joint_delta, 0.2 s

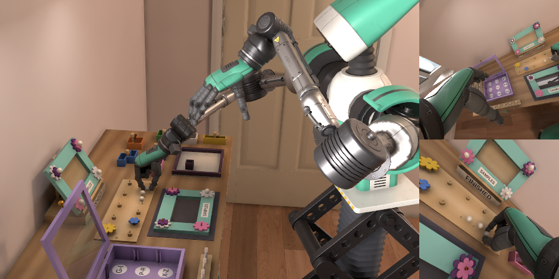R joints 63 53 -74 99 34 -60 65, 574 -230 821, 3 1 -100, 99 -14 3, 2, tips 15 33 124, 16 57 125, 7 44 69, -10 40 61, -21 40 56. L joints 109 49 -63 122 81 -105 68, 418 125 1188, 0 0 -100, -100 0 0, 96, tips 15 12 123, 21 -106 124, 4 -106 125, -13 -107 122, -28 -104 102. Torso joints 253. Camera 616 1190 1617, -15 -90 -41, -99 15 2

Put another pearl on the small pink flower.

R509509508518512483494498t501513496i502488495m500500498r500500498l500500499 L500500500501500500500500
